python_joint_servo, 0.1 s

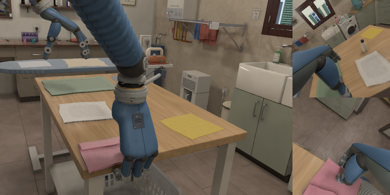R joints 112 20 34 82 123 51 -51, 743 -210 13, 0 57 -82, 0 -82 -57, 41, tips 27 41 198, 36 108 200, 7 108 200, -22 109 194. L joints 152 18 -7 110 -16 -3 -3, 698 413 228, 0 0 -100, -100 0 0, 154, tips 26 17 196, 37 -167 198, 7 -168 200, -22 -169 194. Torso joints 300. Camera 423 -839 448, 48 82 -31, 87 -48 7
right.servo_j([1.957, 0.355, 0.587, 1.423, 2.148, 0.897, -0.897])
right.gripper.move(0.041)
right.move_thumb(0.027, 0.041, 0.198)
right.move_index(0.036, 0.108, 0.200)
right.move_middle(0.007, 0.108, 0.200)
right.move_ring(-0.022, 0.109, 0.194)
left.servo_j([2.651, 0.307, -0.117, 1.920, -0.273, -0.061, -0.053])
left.gripper.move(0.154)
left.move_thumb(0.026, 0.017, 0.196)
left.move_index(0.037, -0.167, 0.198)
left.move_middle(0.007, -0.168, 0.200)
left.move_ring(-0.022, -0.169, 0.194)
torso.move(0.300)

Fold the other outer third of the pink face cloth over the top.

right.servo_j([1.940, 0.372, 0.609, 1.420, 2.162, 0.879, -0.908])
right.move_thumb(0.027, 0.041, 0.199)
right.move_index(0.037, 0.108, 0.200)
right.move_middle(0.007, 0.107, 0.199)
left.servo_j([2.650, 0.305, -0.117, 1.920, -0.273, -0.061, -0.053])
